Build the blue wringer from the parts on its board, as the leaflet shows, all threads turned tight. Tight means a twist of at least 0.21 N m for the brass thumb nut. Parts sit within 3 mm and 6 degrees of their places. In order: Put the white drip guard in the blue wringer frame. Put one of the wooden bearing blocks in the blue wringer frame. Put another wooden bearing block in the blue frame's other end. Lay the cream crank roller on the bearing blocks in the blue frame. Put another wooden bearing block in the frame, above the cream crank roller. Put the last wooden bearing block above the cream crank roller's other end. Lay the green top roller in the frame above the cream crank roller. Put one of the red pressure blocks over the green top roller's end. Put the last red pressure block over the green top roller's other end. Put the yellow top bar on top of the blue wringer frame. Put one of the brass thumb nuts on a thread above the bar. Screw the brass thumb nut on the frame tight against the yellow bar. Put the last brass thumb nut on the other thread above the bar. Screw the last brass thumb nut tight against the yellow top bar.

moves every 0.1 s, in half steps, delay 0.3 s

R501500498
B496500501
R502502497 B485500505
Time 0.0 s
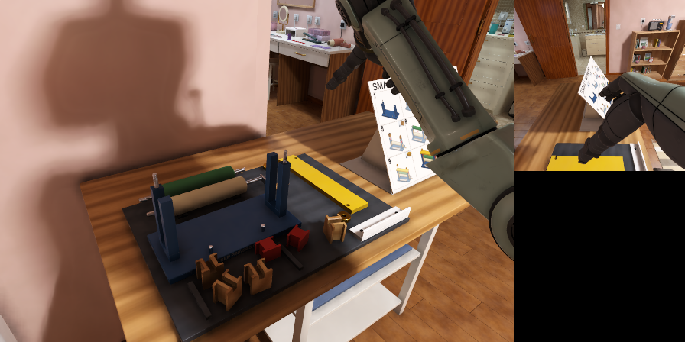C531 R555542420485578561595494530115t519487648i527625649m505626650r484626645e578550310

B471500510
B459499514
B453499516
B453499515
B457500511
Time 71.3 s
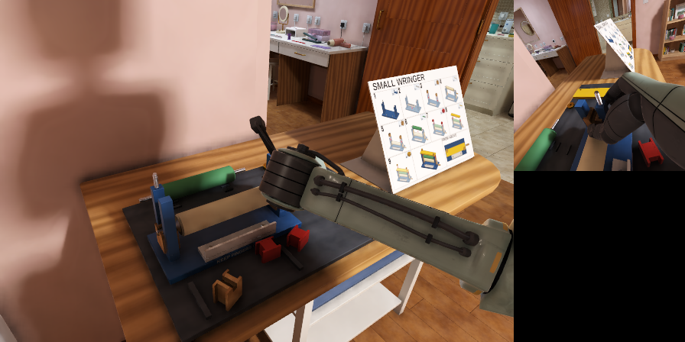C531 R512589396460564565586501551017t521529649i521577651m508554576r487551568e582548286

R513434478501484498500t499492500i499511500m500499509r500499506
R511440478501474498500t500496500m500498509r500499507
R505446479501466498500t500499500i500502500m500500507
R501450478501464498500t500501500m500500504r500499504
R496452475501464498500
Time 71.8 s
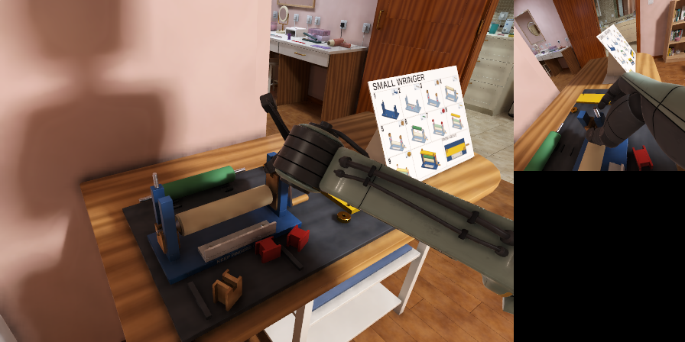C531 R514577392456564563582501557033t520519649i519590650m508553582r487550573e587549282

R492454470501462498500r500500501
R489456467501462498500t500501500
R487464464501464498500
R482472460500462500500
R480480456500462500500
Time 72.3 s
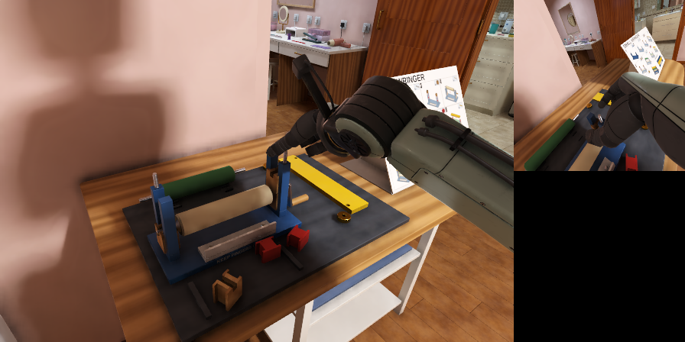C531 R512562384437565543556499583034t520519649i519592650m508552589r487549579e599550274

R479488453501462498500
R478498452501464498500
R478508452500464500500
R480518456498462499500
R482530460500462497500
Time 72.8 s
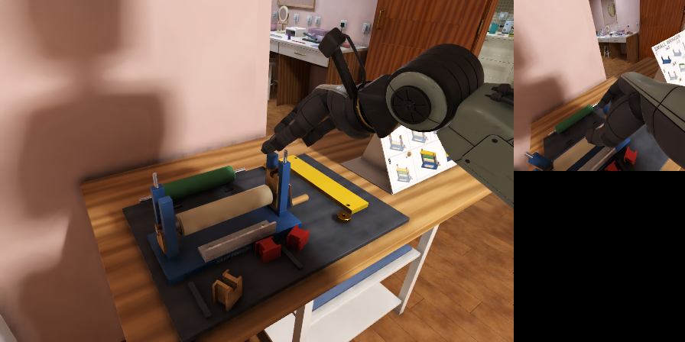C531 R507555373428566521527498596034t520519649i519592650m508552589r487549579e603550270

R483542466500462497500
R486548471498462499500
R489550477500462500500
R491554481500462497500
R492558484500462497500
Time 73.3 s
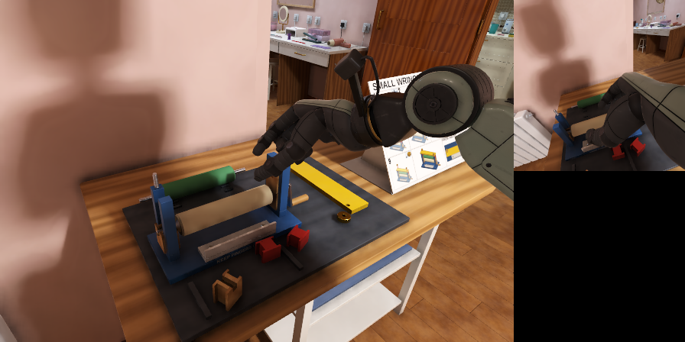C531 R501561361427568495492498600034t520519649i519592650m508552589r487549579e604549267

R492558487500464497500
R492556487500464497500
R492554487501462498500
R492554487501462498500
R491554489500464497500
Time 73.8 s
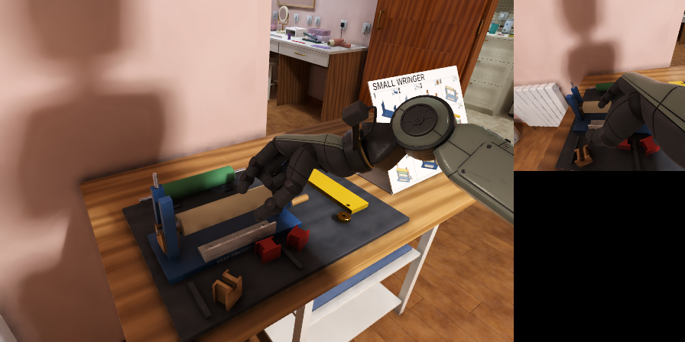C531 R498577355435569468454499589034t520519649i519592650m508552589r487549579e599550273

R489554487500464497500
R489550485500466497500
R490540483501470498500
R488532482501476498500
R489528480501484498500
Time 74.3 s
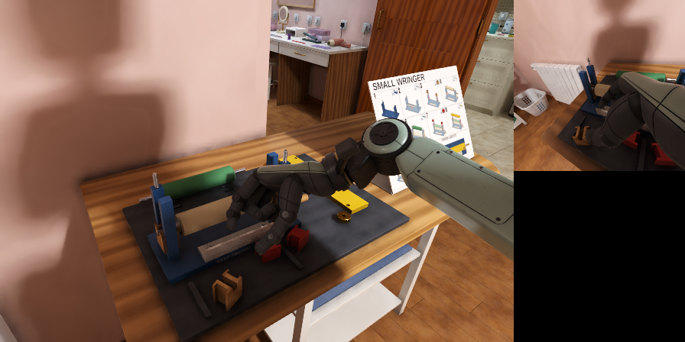C531 R495592351452570447426500567034t520519649i519592650m508552589r487549579e591549286

R491524481501492498500
R495514487
hold
R502500497500500500500
hold
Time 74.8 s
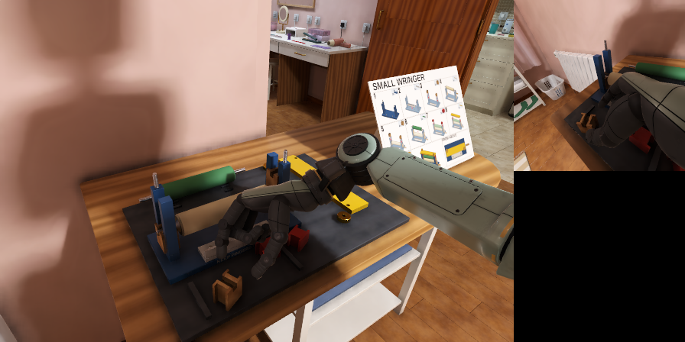C531 R493600346462571440416500554034t520519649i519592650m508552589r487549579e588548291

R501502498t500502500i500498500
R497512490t500505500i500495500
R493520483
R489524477500498500500t500505500i500495500
R488522479t499504500i500495500
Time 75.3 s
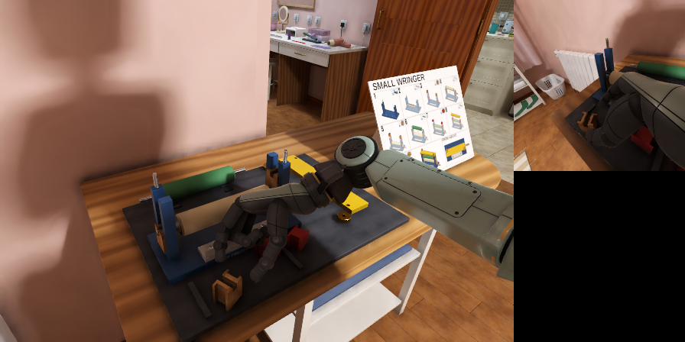C531 R492601345462571440416500554031t520521649i519591650m508552589r487549579e588548290

R491518481504500498500t499504500i500495500
R493514485508500496500t500504500i501495500
R497508490t500505500i500495500
R499504494t500505500i500495500
Rt500505500i500495500
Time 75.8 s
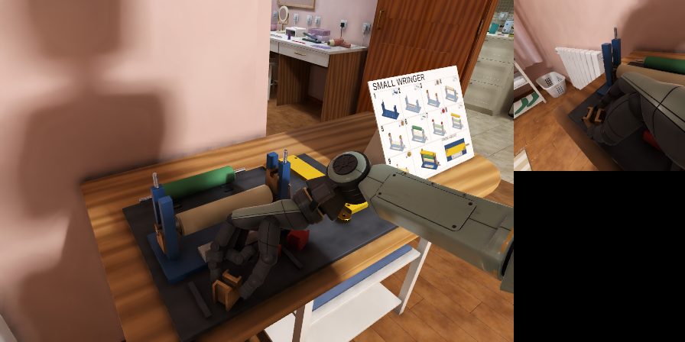C531 R489606341464572441415501553022t519527649i520584650m508552589r487549579e588548289

R501502498497500500500t500505500i501495500
R501500498496502502500t500501500i500499500
Rt501508498i501492498m500500499r500500499
R502502497498500503500t501515496i502486496m500500496r500500496
Rt502519494i503481494
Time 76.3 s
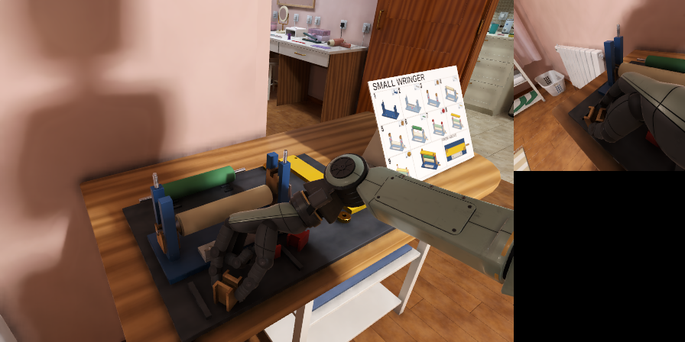C531 R489607340463572441416501554014t519532649i520579651m508552589r487549579e588548289

Rm500500496r500500496
Rt502519495i503480494m500500496r500500497
R501500498m500500496r500500497
Rm500500496r500500497
R501498498i503481494m500500496r500501497
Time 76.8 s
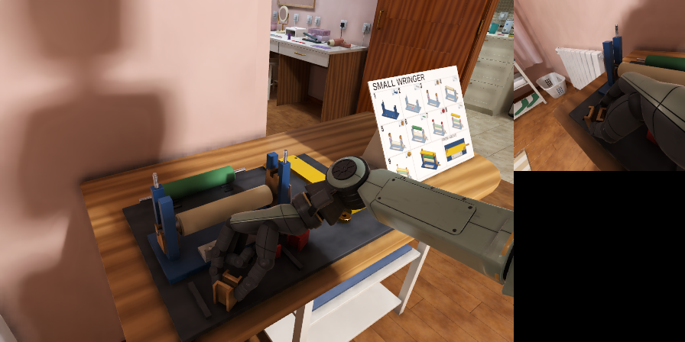C531 R489607340462571440416500554012t520534648i521578650m508553585r487549575e588548289

R502484497
R502470497500504500500m500500497r500501497
R502468497500514500500m500501497r500501497
R502468497500524500500
R502464497500530500500
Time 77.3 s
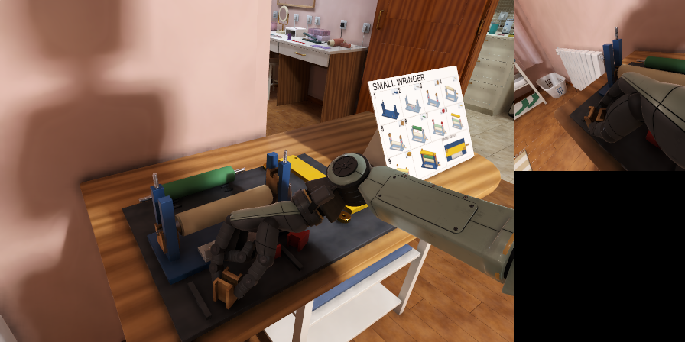C531 R489605340462571441416500554012t520534649i521577650m509553579r487550571e588548289

R501462498500534500500r500501499
R498462499499536502500
R496462499499538502500
R496462499500538500500
R493460500500536500500
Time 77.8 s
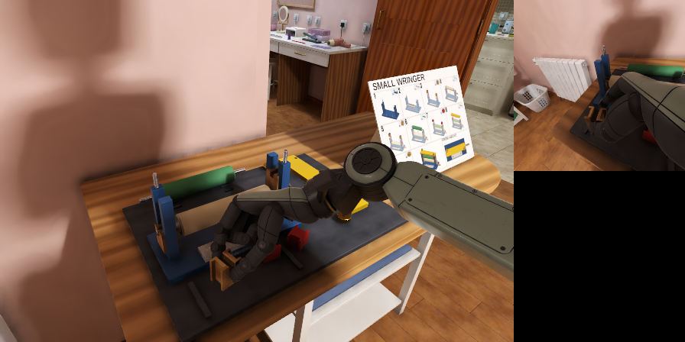C531 R488593341447571454435501576013t520534649i521577650m509554576r487551568e597550276

R493462500500536500500
R492464501500536500500
R492466501500536500500
R488464504502536501500
R485466504502536501500
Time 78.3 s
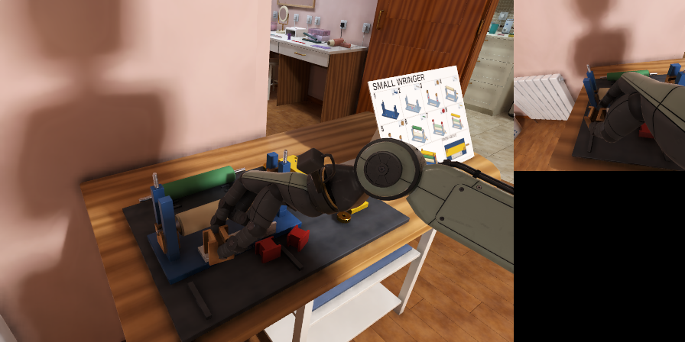C531 R486583343434571475466501594013t520534649i521577650m509554576r487551567e603550269

R484468506500536500500
R481470509500536500500
R476472513500538500500
R474476513500538500500
R472482515500538500500
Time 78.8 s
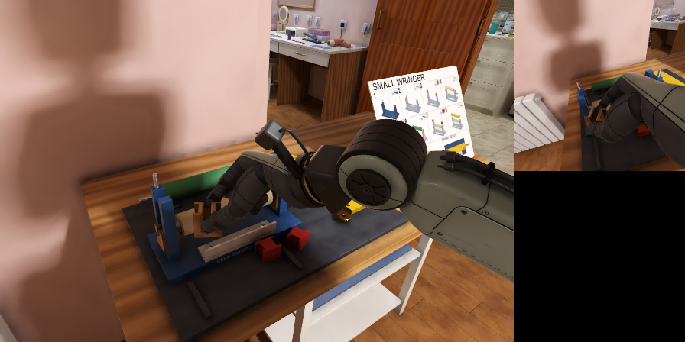C531 R482574345430571496496501600013t520534649i521577650m509554576r487551567e603550271

R468486517500538500500
R467490518500536500500
R467490518500536500500
R468488517500538500500
R468484514500538497500
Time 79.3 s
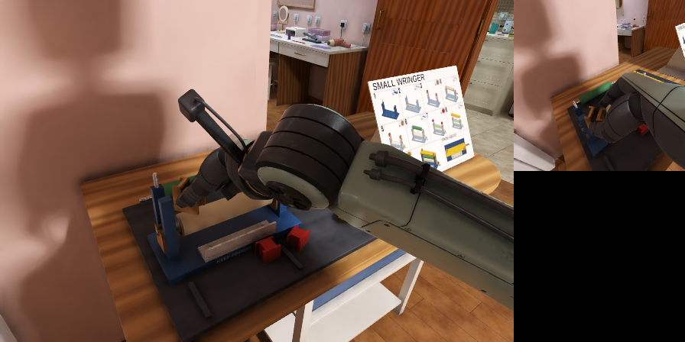C531 R474568351433571522531501595013t520534649i521577650m509554576r487551567e590549278

R470480515500536497500
R471476516500536500500
R472476515500536500500
R472480512500536500500
R475488511498534499500
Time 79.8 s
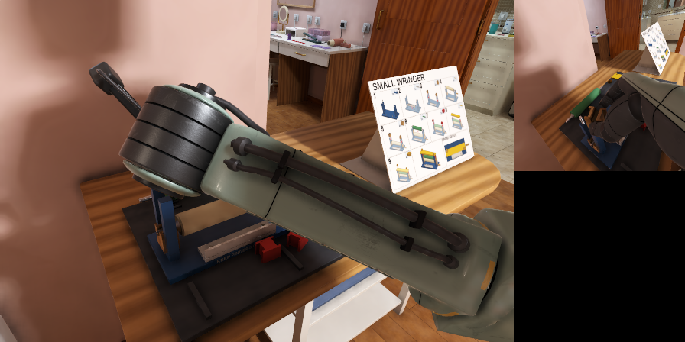C531 R465563358446571546565501576013t520534649i521577650m509554576r487551567e562543283

R483508507498526499500
R492530501500518500500
R501540498500510500500
R504538498
R502524497
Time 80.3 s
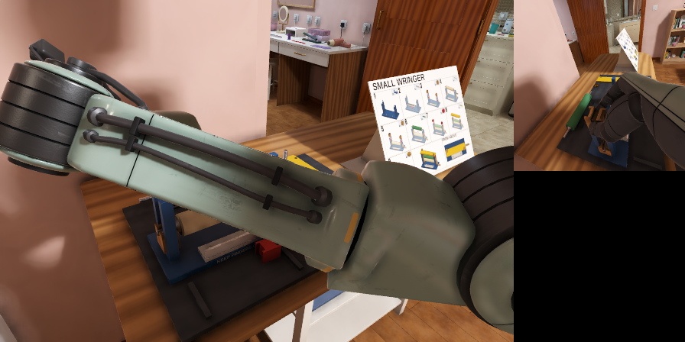C531 R459562362460571558583501556013t520534649i521577650m509554576r487551567e545535286

hold
hold
hold
hold
hold
hold
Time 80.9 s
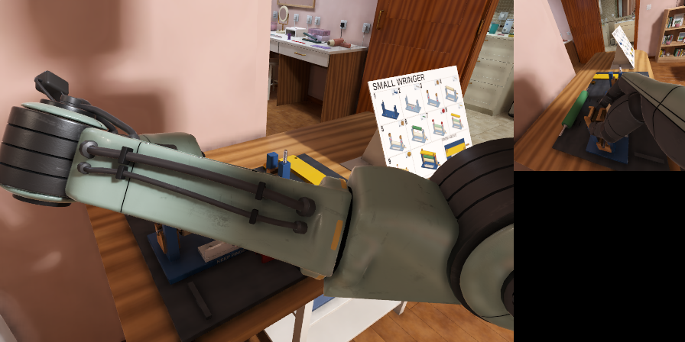C531 R459568362462571559584501554013t520534649i521577650m509554576r487551567e543533287

R501502498497502498500
R501504498495502497500
R501506498
R501510498
R501510498
R502510497
R502512497
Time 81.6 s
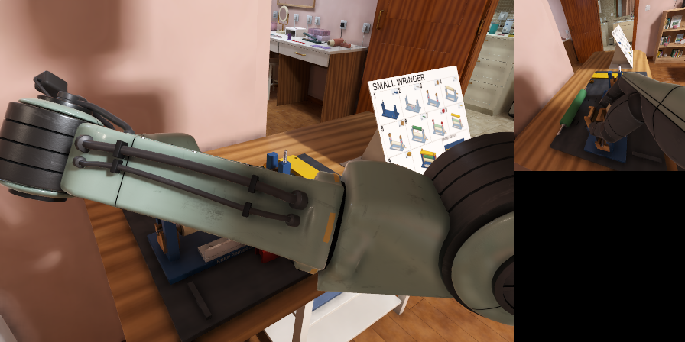C531 R459570362463573558585501553013t520534649i521577650m509554576r487551567e542533287

R502510497
hold
hold
hold
hold
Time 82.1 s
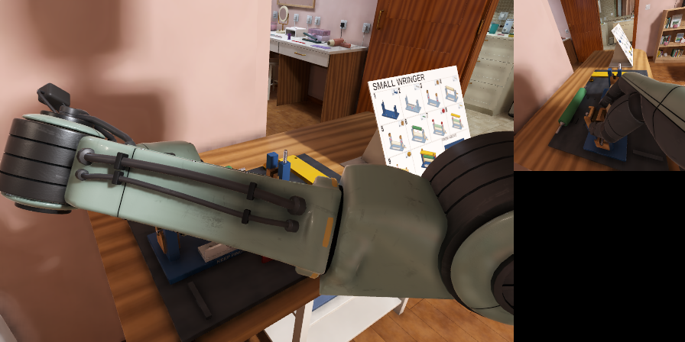C531 R459572362463573558585501553013t520534649i521577650m509554576r487551567e542533287

R501518498
R501536498
R504546498
R504550498
R504546498
R502536497
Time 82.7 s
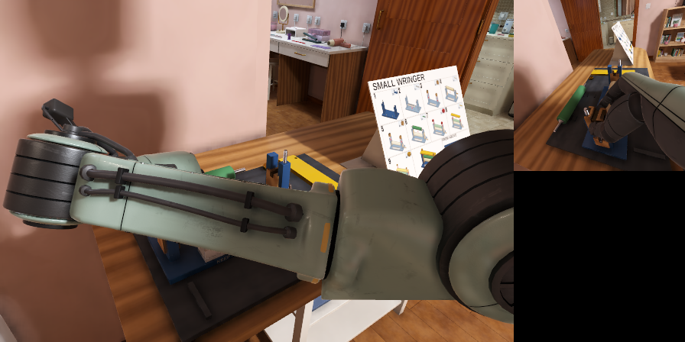C531 R459578362463573558585501553013t520534649i521577650m509554576r487551567e541532287

R502526497
R502518497
R504508498
R504502498
hold
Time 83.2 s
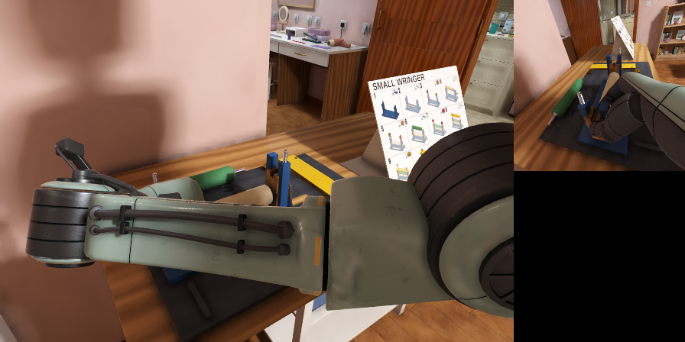C531 R459589362463573558585500553013t520534649i521577650m509554576r487551567e540531288

hold
R502502497502500501500t501510498i502490498
R502502497503500502500t499500500i500499500
R502502497500500500500t500499500i500501500
hold
Rt500499500i500501500
R504496498503500500500
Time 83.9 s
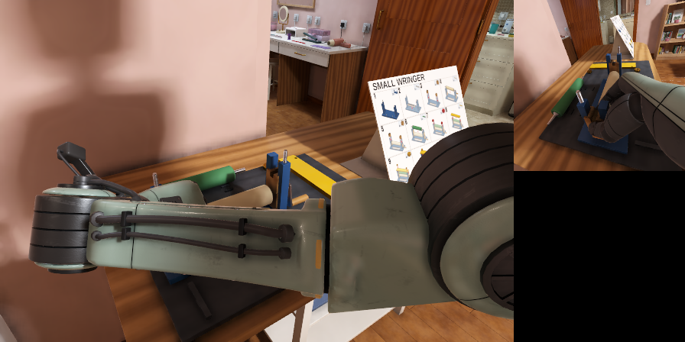C531 R459589362463572559585501553014t520532649i521578650m509554576r487551567e540531287

R507476493504500501500t500495500i499505500m500500501r500500501
R509456487t500492500i499508500m500499506r500498506
R513438482501496498500t500490500i499511500m499500507
R513428485500490493500t500490500i500511500m499500507r500499506
R513428499502480487500t500489500i500511500m499500507r500499506
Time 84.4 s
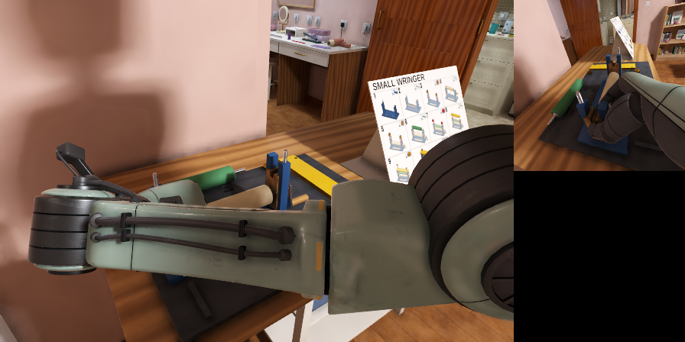C531 R459587361463571559585500553017t520530649i520581650m509554576r487551567e541532287

R511432515504474483500m500499506r500499506
R510438531506472482500
R506444543506470482500m500500502
R506452551504470481500i500501500r500500501
R506460558504470481500
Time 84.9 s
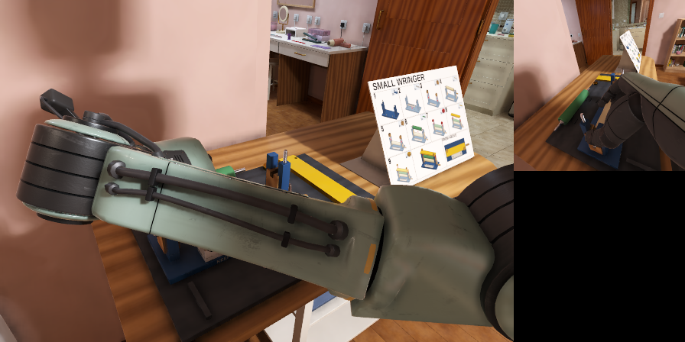C531 R462567361461575554575491566041t520514649i520597650m508552588r487549578e550538286

R507472563506472482500
R507480566506472482500
R506490568506470482500
R507496569506470482500
R506510568506470482500
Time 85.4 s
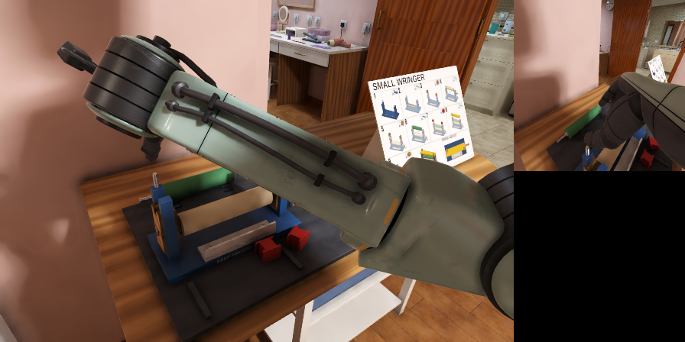C531 R463556377462581545550477583043t520513649i520598650m508553589r487548580e554539292

R505520565504470483500
R506534558503472482500
R505544552504472481500
R503554544506470482500
R503560537504470483500
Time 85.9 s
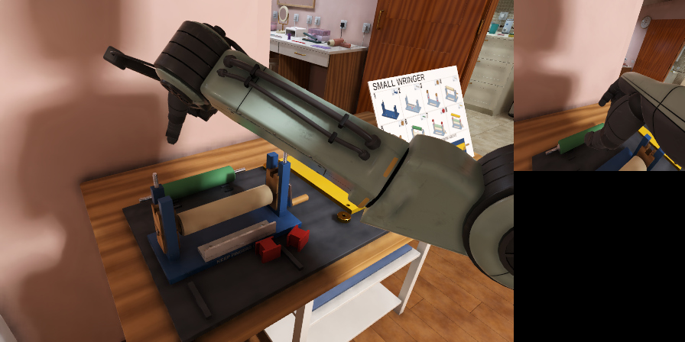C531 R464557394464585538523468592043t520513649i520598650m508553589r487548580e557539298

R504564530503470482500
R504566525503470482500
R504568522503472482500
R504568522503472482500
R501564520503472482500
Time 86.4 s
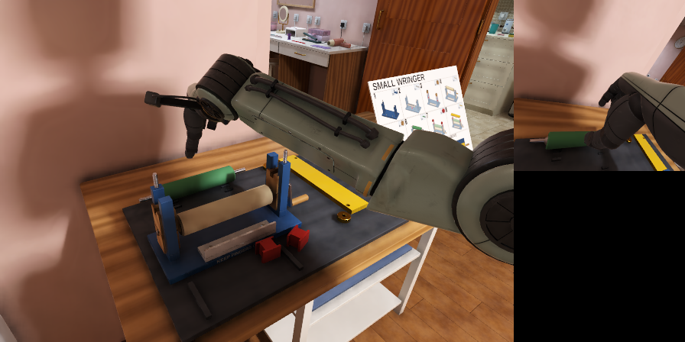C531 R465572406471590532490464593043t520513649i520598650m508553589r487548580e559538304

R500560517503474485500
R501552513502478487500
R500544510501482488500
R500536507500488493500
R499528504501492496500
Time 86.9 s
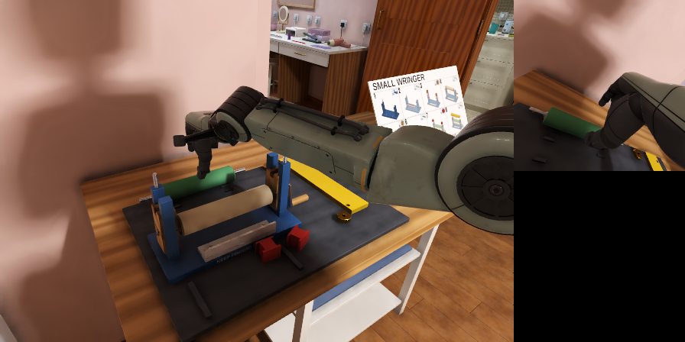C531 R465591413480594528458466584043t520513649i520598650m508553589r487548580e557534313

R501516498
hold
R505498496
hold
R504500498t500502500i500499500
